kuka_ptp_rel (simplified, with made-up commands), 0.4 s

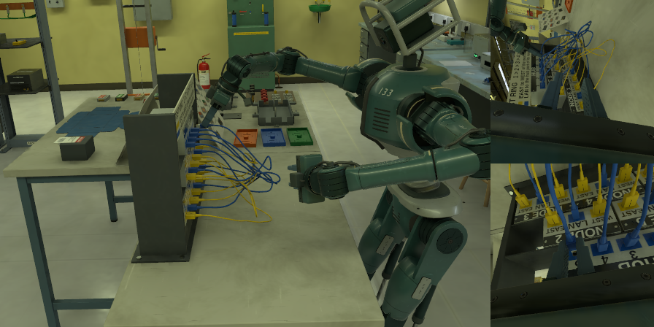R joints 105 35 -94 87 73 -79 61, 618 -187 1142, 54 -8 -84, 14 99 0, 13. L joints 131 80 -144 106 -9 53 172, 429 246 1114, 20 -93 -30, 0 31 -95, 30. Torso joints 442. Base. Camera 696 1397 1615, -12 -92 -37, -99 14 -3

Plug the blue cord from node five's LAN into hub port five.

R: PTP_REL {A1 -0.40, A2 -1.06, A3 0.21, A4 -2.78, A5 0.04, A6 0.55, A7 -1.65}
R: GRIP(0.3)
